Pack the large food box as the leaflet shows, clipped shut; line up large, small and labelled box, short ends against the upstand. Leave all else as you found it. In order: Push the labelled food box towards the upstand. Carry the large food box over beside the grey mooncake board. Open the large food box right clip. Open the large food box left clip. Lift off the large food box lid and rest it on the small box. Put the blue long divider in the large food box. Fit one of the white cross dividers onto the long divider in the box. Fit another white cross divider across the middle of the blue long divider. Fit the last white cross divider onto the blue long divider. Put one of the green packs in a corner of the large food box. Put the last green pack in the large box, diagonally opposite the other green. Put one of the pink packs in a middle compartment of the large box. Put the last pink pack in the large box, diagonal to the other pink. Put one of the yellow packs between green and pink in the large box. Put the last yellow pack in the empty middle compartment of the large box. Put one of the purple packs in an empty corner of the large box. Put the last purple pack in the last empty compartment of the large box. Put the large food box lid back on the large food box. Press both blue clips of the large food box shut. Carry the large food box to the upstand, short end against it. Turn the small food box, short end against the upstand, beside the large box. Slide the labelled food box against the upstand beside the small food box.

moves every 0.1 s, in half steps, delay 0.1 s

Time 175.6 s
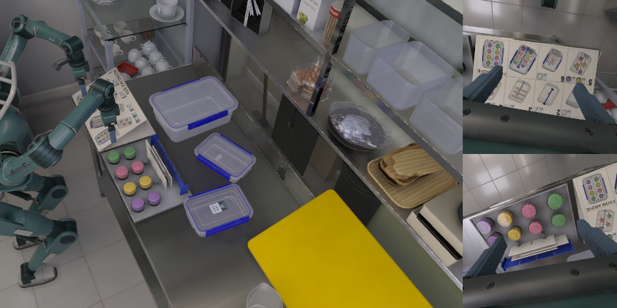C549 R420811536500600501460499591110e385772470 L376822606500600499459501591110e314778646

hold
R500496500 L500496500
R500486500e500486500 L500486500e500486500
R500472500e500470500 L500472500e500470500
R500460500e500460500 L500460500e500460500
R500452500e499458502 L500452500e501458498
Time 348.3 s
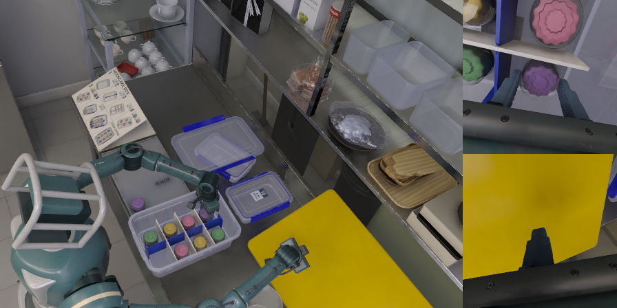C549 R607838427546576547453476585000e523802356 L519868482500600500450500587058e447805499

hold
hold
hold
L500454500
L499406502
L497388501
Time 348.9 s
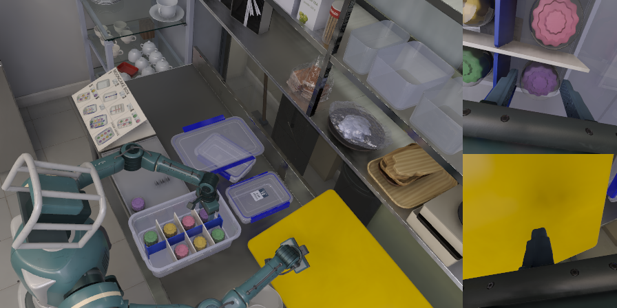C549 R608838427546576547453476585000e523802356 L519865481499600500450500587066e447804499

L491396500500500500514e492446512
L464414504
L433436508
L411466511
L400492512
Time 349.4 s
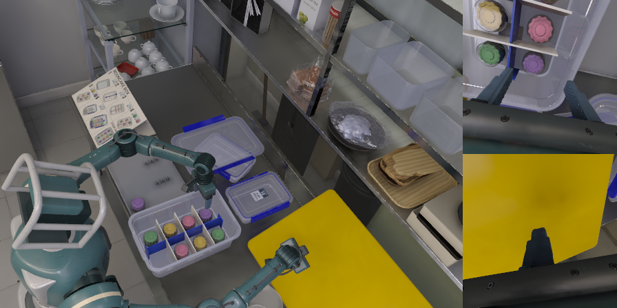C549 R608838427546576547453476585000e523802356 L511840482500600500450500587080e441792506

L395506512
L393508512e413504548
L390508513499498502500e406500544
L391508512
L391508512
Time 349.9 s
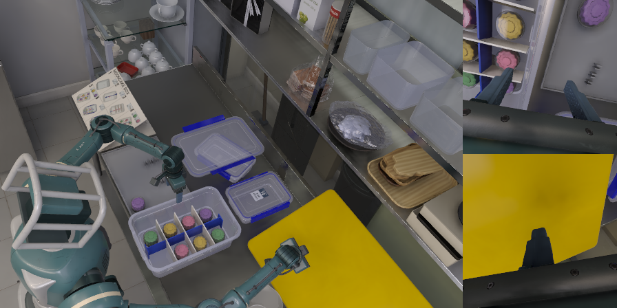C549 R607838427546576547453476585000e523802356 L483839486501600501450500586080e417793520

L393508512
L395512512
L401524510
L431556507
L464580504
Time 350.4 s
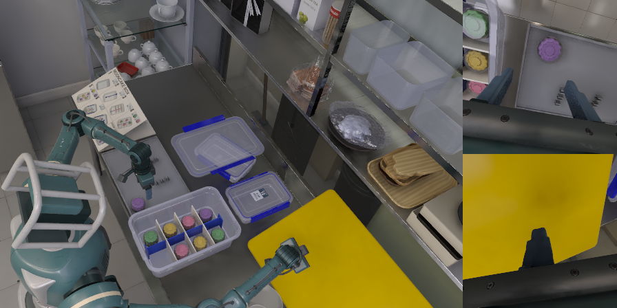C549 R607838427546576547453476585000e523801356 L455842489500600500449500586080e390794526

L486560502
hold
hold
hold
L501530498
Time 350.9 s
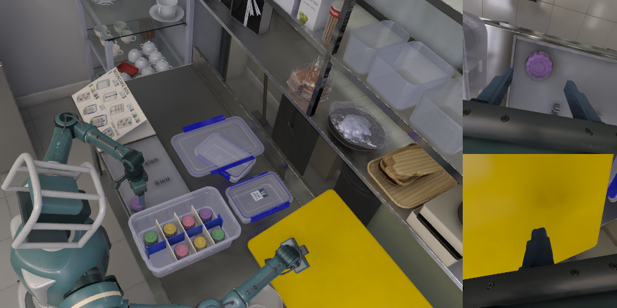C549 R607838427546576547453476585000e523801356 L450854489500600500450500586080e384798525

L502560496501500498500
L501566498e503516499
L501554498e504508500
L501530498e503508499
hold
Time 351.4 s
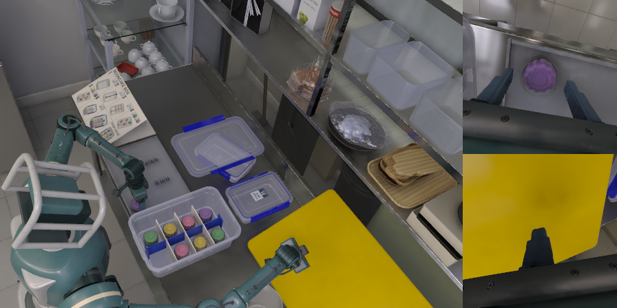C549 R607838427546576547453476585000e523802356 L450866489500600500449500586080e385801525

L499500502
L499500502500500500471
hold
hold
hold
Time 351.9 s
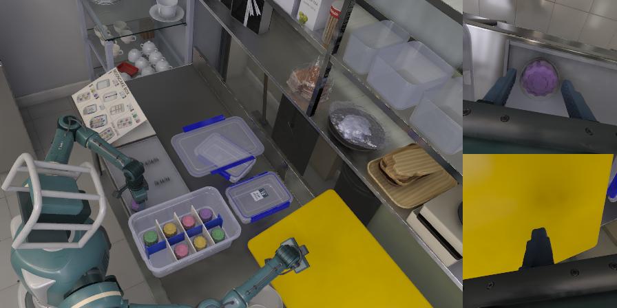C549 R607838427546576547453476585000e523801356 L450867489500600500449500586066e385802525

hold
hold
L500500500500500500492
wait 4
L500456500
L500412500
L498392499
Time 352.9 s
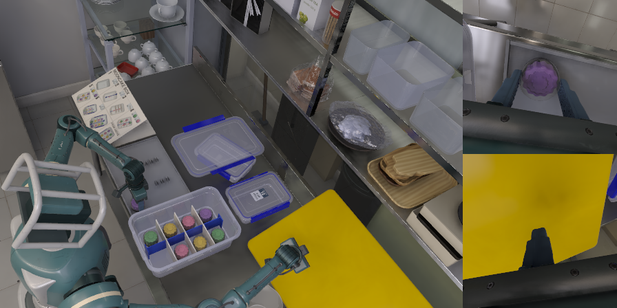C549 R607838427546576547453476585000e523801356 L450864489500600500449500586057e385801525

L500392496
L508396484
Re500502500 L518408464e551464501
L533440436e580470498
L545476413e607480489
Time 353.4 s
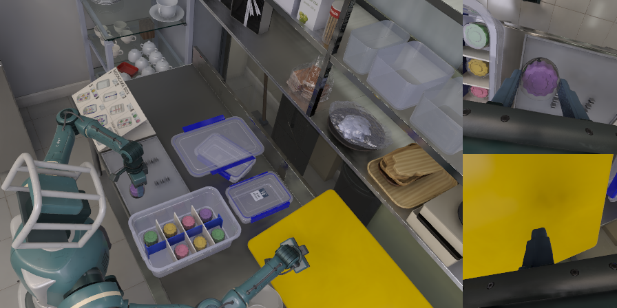C549 R607838427546575547453476585000e523802356 L452836485501600500449500586057e390792526

L550500402
L550508402
L551510400
L551510400498502499500
L549510399
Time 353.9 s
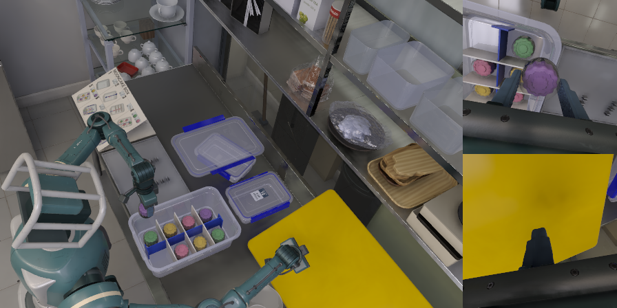C549 R607838427546576547453476585000e523802356 L465834460500600501449499586057e421789519

L549510399498500499500e597496433
L550514402e588498428
L548524410498500499500e573502432
L533556436
L519580467
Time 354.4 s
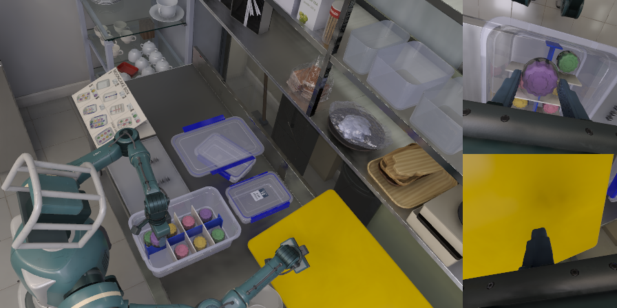C549 R607838427546576547453476585000e523802356 L478838433500600501450499587057e446789500

L508560488
hold
hold
hold
L499532506499502502500
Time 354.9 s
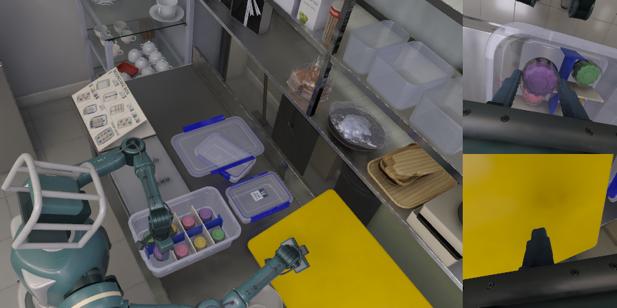C549 R607838427546576547453476585000e523802356 L481850429501600500450500587057e450795497

L497562510499504502500
L498574508
L499566502
L500552500
L500534500500500500510
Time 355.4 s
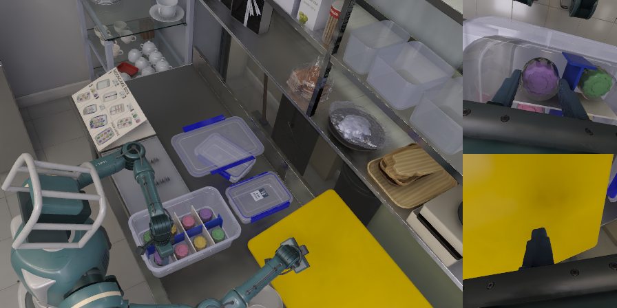C549 R607838427546576547453476585000e523802356 L480864430499600500452500587057e448803497

L500516500
hold
L500500500
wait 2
R466496510 L500454500
R430492518 L503410504501500498460e500450509
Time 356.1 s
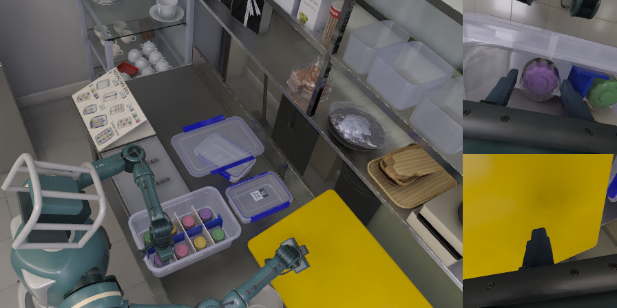C549 R607838427546576547453476585000e523802356 L480869430499600500452500587067e448806497

R415492522 L511406522501500494460e490444520
R415492522 L525428544501498489460e480450526
R416494524 L541454570504498484460e467468537
R417490523 L551470585504498479460
R417490523 L554480593505496478465
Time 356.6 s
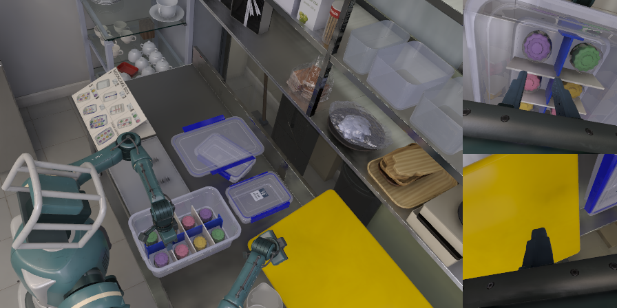C549 R587835433546575547453476585000e523803343 L486849439508600501451503587035e444794503

R424490522 L556482594505496478500
R452496514 L555482591505496478500
L554482593506496476500
L554480593506496476500e457492527
L553480594506496476500
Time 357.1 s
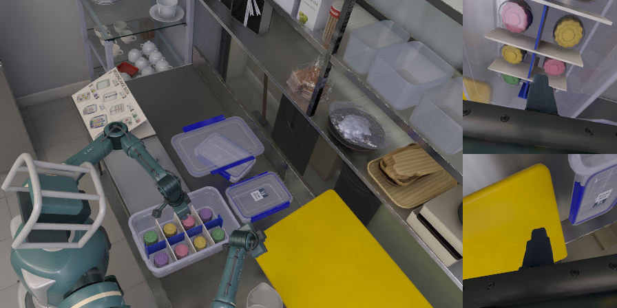C549 R571834437546575547453476585000e522803341 L500844464528596505449510586000e431793513

L552480592505498478500
R500498500 L553480590505498478500
L554478593506496476500
L554478593506496476500
L552478592505496478500e482502509
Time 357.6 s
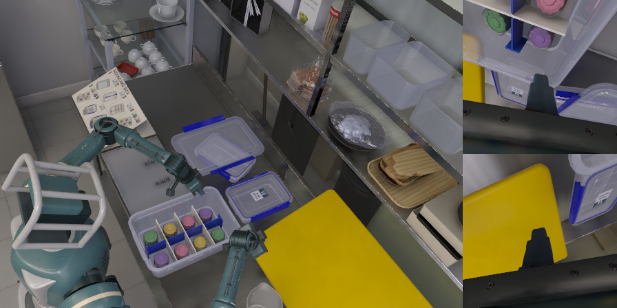C549 R572833437546575547453476585000e522803341 L515838490548587511450517585000e422793518

L551484589505496478500e488500505
L542506576504498479500
L533528558501498485500
L519524532500498491500
hold
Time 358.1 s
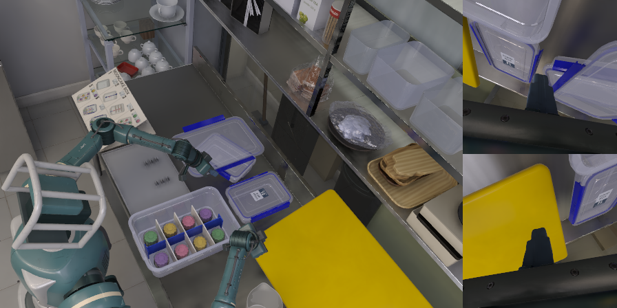C549 R572833437546575547453476585000e522803341 L527838511562577514451524584000e420796519

L500502500
hold
hold
hold
L499500497
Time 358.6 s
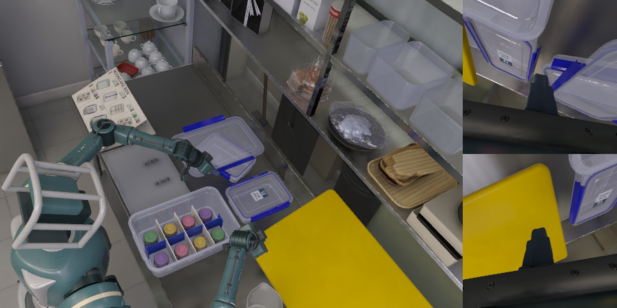C549 R572833437546575547453476585000e522803341 L528839513564576515451524584000e420797519

hold
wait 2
B500501500
B500503500
B500507500
B501511500
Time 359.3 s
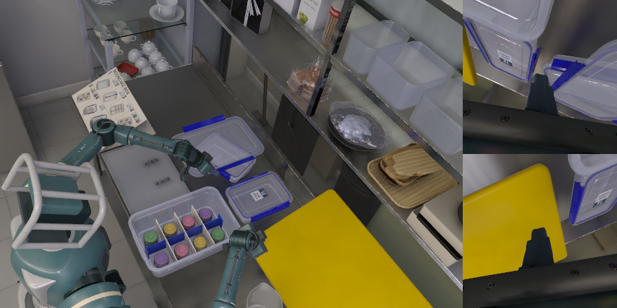C549 R571833438546575547453476585000e522803341 L528839513564576515451524584000e419797520

B501514500
B501517500
B501520500
B501524500
B501527500
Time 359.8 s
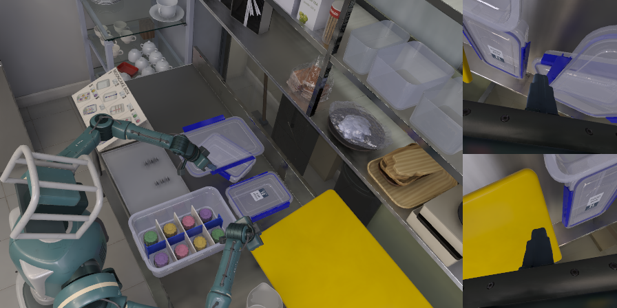C549 R568833445546575547453476585000e519803349 L524839520564576515451524584000e416797527

B502529499
L500500500 B502531499
B502533500
B502535500
B502536500
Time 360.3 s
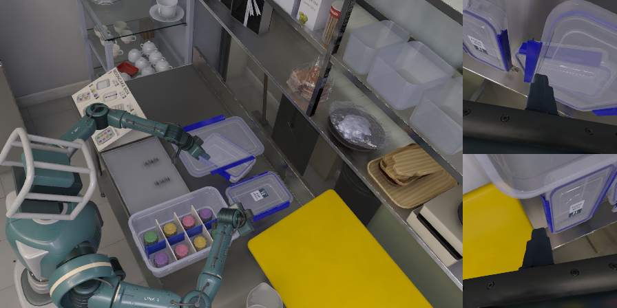C549 R561834459546575547453476585000e511803363 L517839534564576515452524584000e409797541

B502537500
B502538500
B502539499
B502539499
B502539500
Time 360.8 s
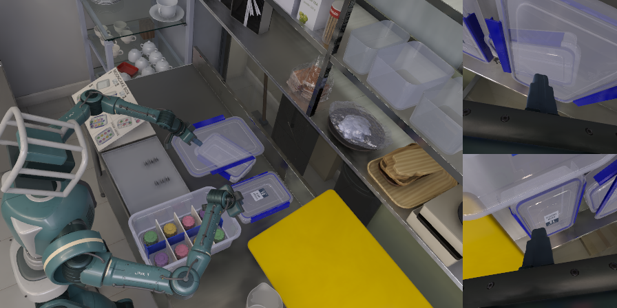C549 R551833478546575547453476585000e502803381 L508839553564576515452524584000e400797560

B502538500
B502537500
B502535500
B502534500
B502532499
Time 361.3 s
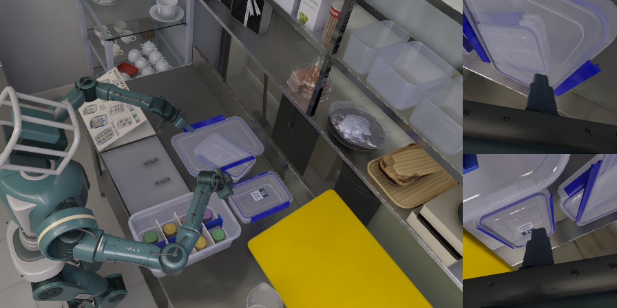C549 R542833496546575547453476585000e493803400 L499839571564576515452524584000e391797578

B502530499
B502528500
B501526500
B501523500
B501519500
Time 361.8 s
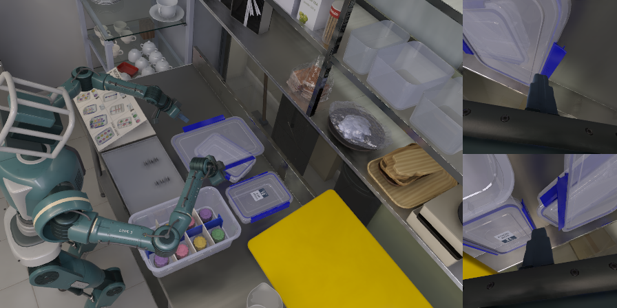C549 R535833510546575547453476585000e486803414 L492839586564576514452524584000e384797593

B501516500
B501513500
B500510500
B500506500
hold
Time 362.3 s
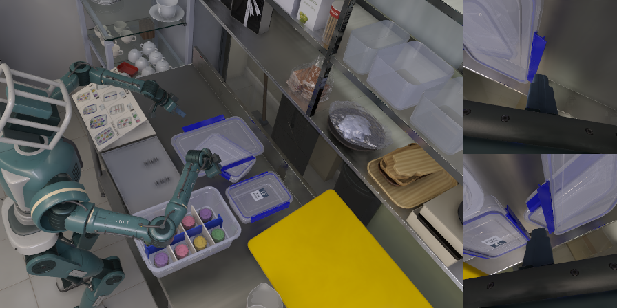C549 R532833518546575547453476585000e482803422 L488839593564576514452524584000e380797600

hold
hold
hold
hold
R524522515 L524520515
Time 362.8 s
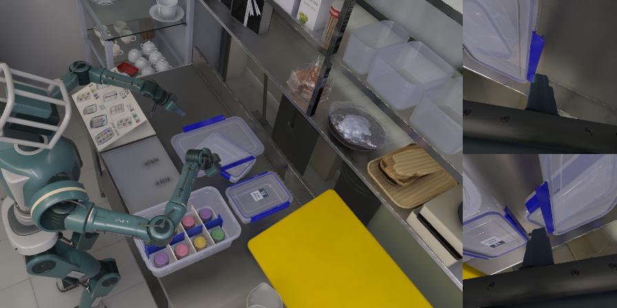C549 R531833518546575547453476585000e482803422 L488839593564576515452524584000e380797601

R550542530 L550540530
R560554537 L563550535
R559552535 L561548534
R557548534 L555542528
R556546535 L552542526501498498500
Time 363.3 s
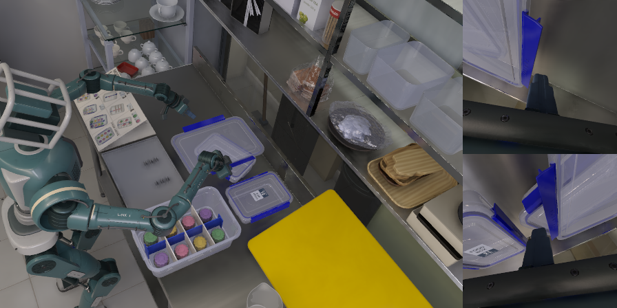C549 R544845526546576547453476585000e482807433 L501850601563576514452524584000e390802595

R542542537 L549538518
R523530534501500498500 L543534508
R506514523 L527518500
R498504513 L512506495
R495500509 L506498492
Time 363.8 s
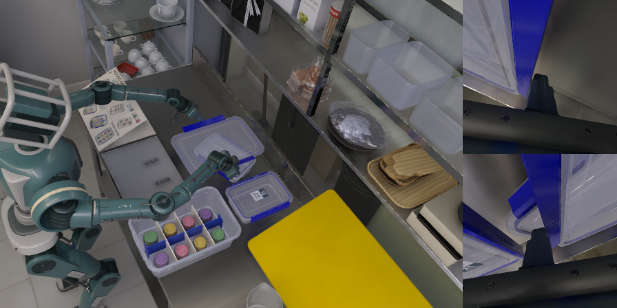C549 R552853533546576547453476585000e478810450 L512858604564576515451525584000e403807584

R495500509 L505500491
L505500491
hold
hold
R496482507 L504482493
R496462507 L504462493
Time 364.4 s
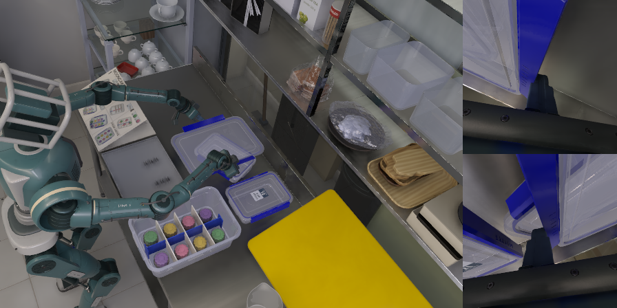C549 R552853534547575546454476585000e478809450 L512858603564575516451524584000e403807583

R495442506e507470495 L502440492e497464510
R494436504502498501500e506468492 L499434488500500500500
R489434499502494501500e508470484 L489432478500498500500
R486440493502490501500 L476442468498494499500
R478452482502486501500 L457452451498488499500
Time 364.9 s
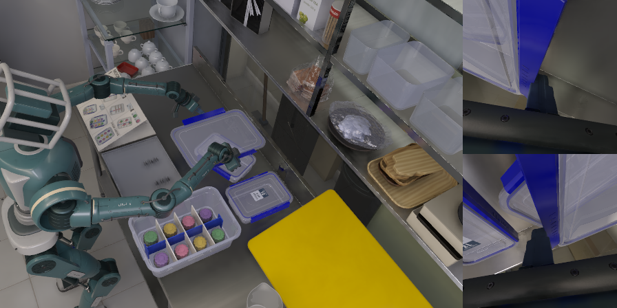C549 R551840533546576547452477585000e480803448 L511844602563576517450524583000e401799587

R471466474502482501500 L443466435498486499500
R466484469502480501500 L434482423498484499500
R464494468502478501500 L431494420500482500500
R462500469501478503500 L428500416500480500500e479490514
R462498469501476503500 L428498416498480499500e487490509
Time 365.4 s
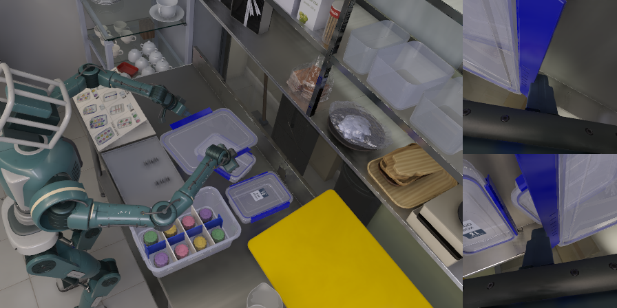C549 R545833525539576553440477577000e482802434 L495837587560575526438523575000e390795595

R459498470502476501500 L429498414497482501500e496494503
R458498472504476502500 L429500414497482501500e506496496
R458500472503476504500 L430500413498482499500e516496490
R456500473501478503500 L432498414498482499500e527498482
R456498473502478501500 L434500414497480501500e538500474
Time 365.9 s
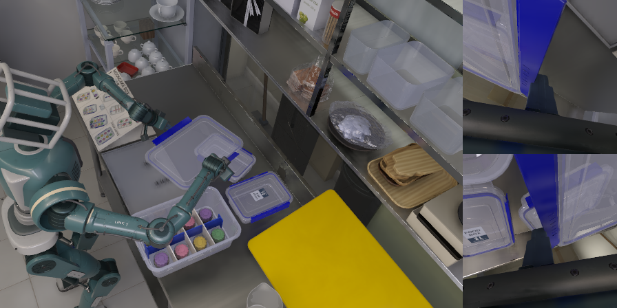C549 R536833515527576559426477564000e481805420 L475837566554575538424524561000e390793596

R456498475504478502500 L439500417497482501500e542502470
R471498487503484504500 L464500448498490499500e528504481
L489498478e511502492
R489500508 Le501500498
hold
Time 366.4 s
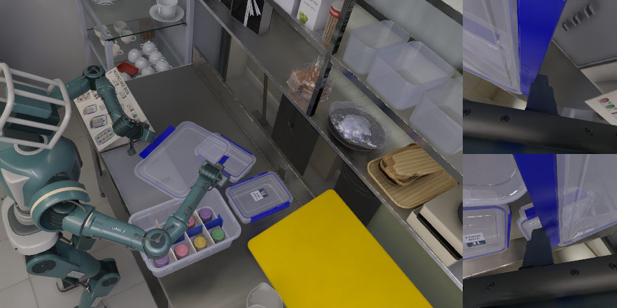C549 R530832508520576562419477553000e480805412 L462837551548575545417524550000e397793591

hold
hold
L505498496 B500500499
B500500492
B499499480
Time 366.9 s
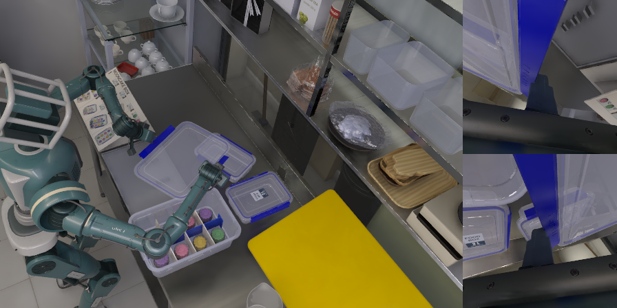C549 R530832508519576562419477553000e480806412 L462837551548576544417524550000e397793591

B497499465
B496498452
B496498441
B496498434
B495498429
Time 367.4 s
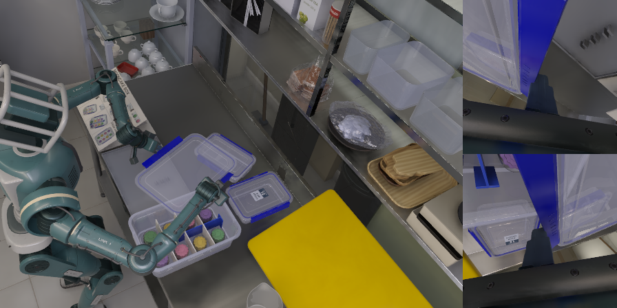C549 R532832483528576559427477565000e469806395 L471837535554576537425523562000e412793584

B495498428
B495498429
B496498435
B496499443
B497499455
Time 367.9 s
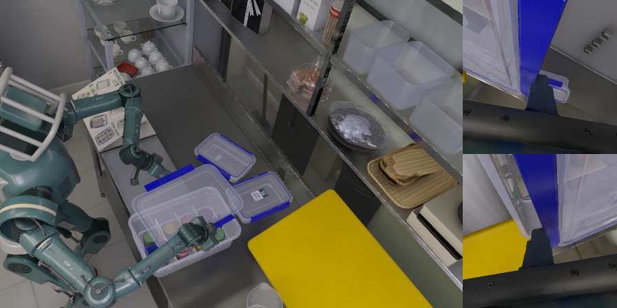C549 R527832437543576550447477581000e442806368 L482837503562576522444523579000e438793565

B498499467
B499499482
hold
hold
hold
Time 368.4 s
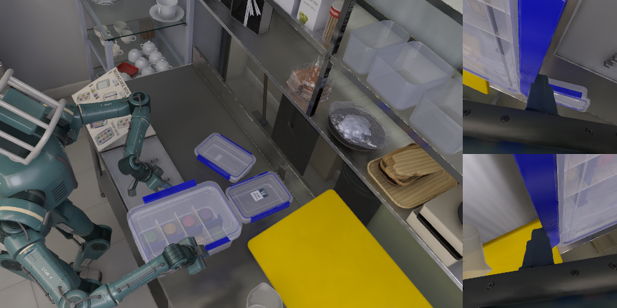C549 R521832419548576545456477587000e430806360 L484837490564576515452523585000e447793556

hold
hold
R495518511 L501518494
R495536509 L502536492
R495530509 L502528492
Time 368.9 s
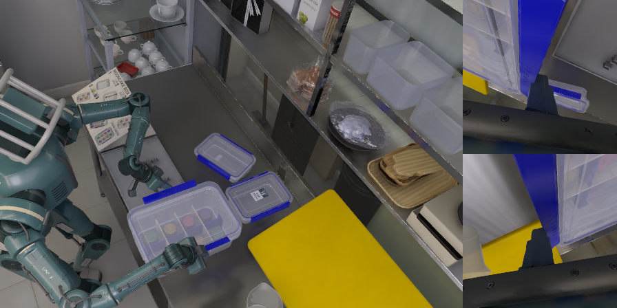C549 R521835420548576545456477587000e430806360 L484840490564576515452523585000e447794557

L504508493498504499500
L501498494
R495500511
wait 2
R497502510 L503500495
R499504511 L504502493
